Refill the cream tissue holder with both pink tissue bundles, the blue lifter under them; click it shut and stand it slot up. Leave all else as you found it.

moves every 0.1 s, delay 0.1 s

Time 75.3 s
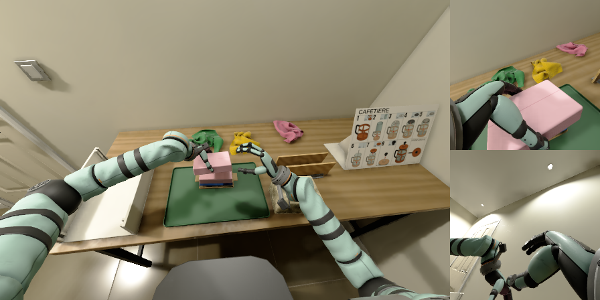C546 R511587323405521524491409541054t513506604i518572606m503572605e589619243 L487620347551586492506488401081t513510602i517410603m504411605e403585287 E496543

L505510503t498497501i501505502m500507501
hold
hold
Li500503501m500505501
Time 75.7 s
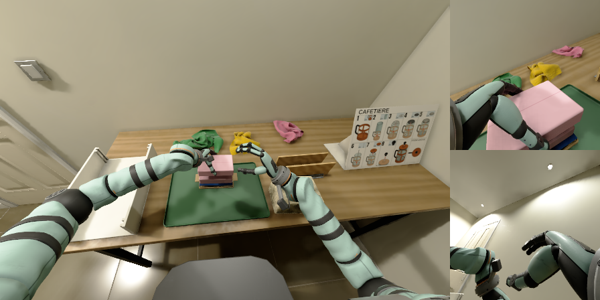C546 R511587323405520524491409541054t513506604i518572606m503572605e589619243 L489625349550587498502496400081t511512602i518411604m504412606e404588287 E496543

hold
Lt501494501
L499498500
hold
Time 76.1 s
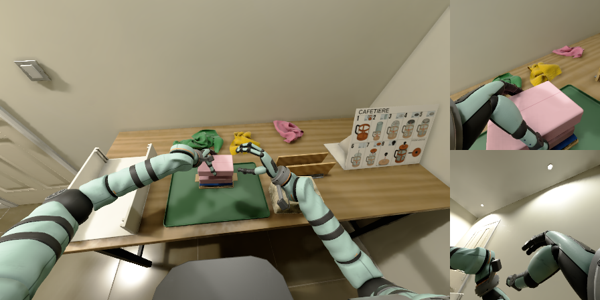C546 R511587323405520524491409541054t513506604i518572606m503572605e589619243 L489625349550587498502496400081t512511602i518410603m504412606e404587287 E496543

hold
Li499505501m500507500
hold
Rt500497500i500503500m500503500 L500499499501500500500
